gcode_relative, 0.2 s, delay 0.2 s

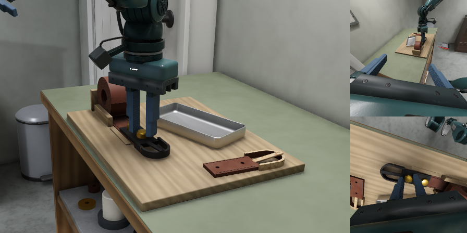R 457 -265 45, 0 -1 -100, -53 85 -1, 26. L 352 161 217, 49 -80 -33, -85 -36 -38, 110. Base. Camera 197 -920 329, 41 84 -35, 90 -43 4

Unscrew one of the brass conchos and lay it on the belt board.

T1 G91 G1 X0.2 Y-0.7 Z0.3 A0.4 B0.1 C-23.8 S25.6
